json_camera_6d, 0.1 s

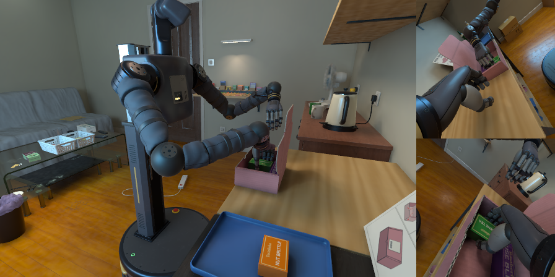R 212 104 888, 7 89 45, 43 -44 79, 51, tips 15 14 124, 21 80 125, 4 80 125, -12 80 122, -28 77 109. L 303 -53 1041, 4 99 12, 32 -12 94, 28, tips 15 -25 124, 21 -69 125, 4 -68 125, -12 -69 121, -27 -71 109. Base. Camera 1154, -1 -95 -31
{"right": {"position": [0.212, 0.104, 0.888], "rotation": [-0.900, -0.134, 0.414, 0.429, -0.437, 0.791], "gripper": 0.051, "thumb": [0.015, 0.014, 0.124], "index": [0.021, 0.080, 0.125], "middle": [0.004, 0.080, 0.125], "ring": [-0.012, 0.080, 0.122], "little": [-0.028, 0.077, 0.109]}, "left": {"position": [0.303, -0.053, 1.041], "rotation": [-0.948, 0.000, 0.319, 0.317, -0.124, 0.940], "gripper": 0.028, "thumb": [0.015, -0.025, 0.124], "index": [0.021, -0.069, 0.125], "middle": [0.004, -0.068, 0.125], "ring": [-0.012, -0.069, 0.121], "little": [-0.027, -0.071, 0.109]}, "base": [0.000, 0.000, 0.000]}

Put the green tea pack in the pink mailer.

{"right": {"position": [0.211, 0.106, 0.888], "rotation": [-0.900, -0.134, 0.415, 0.429, -0.437, 0.791], "gripper": 0.053, "thumb": [0.015, 0.012, 0.124], "index": [0.021, 0.082, 0.125], "middle": [0.004, 0.082, 0.125], "ring": [-0.012, 0.082, 0.122], "little": [-0.028, 0.079, 0.109]}, "left": {"position": [0.303, -0.053, 1.041], "rotation": [-0.948, 0.000, 0.319, 0.317, -0.124, 0.940], "gripper": 0.028, "thumb": [0.015, -0.025, 0.124], "index": [0.021, -0.069, 0.125], "middle": [0.004, -0.068, 0.125], "ring": [-0.012, -0.068, 0.121], "little": [-0.027, -0.071, 0.109]}, "base": [0.000, 0.000, 0.000]}
